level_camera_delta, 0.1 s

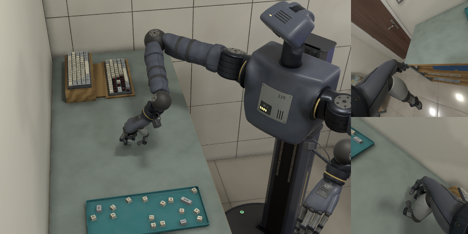R -149 1226 1433, 0 100 0, -100 0 -4, 9, tips 17 30 107, 18 64 108, 6 44 74, -10 40 66, -21 39 60. L 380 1061 922, 0 100 0, 68 0 74, 96, tips 15 12 123, 21 -106 124, 4 -106 125, -13 -107 122, -28 -104 102. Base. Camera 1284, 0 61 80, 100 -1 0

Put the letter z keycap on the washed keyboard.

R513500448500501500501t500500500i500500500m500500500r500500500l500500500 L500500500500500500500 B500500500
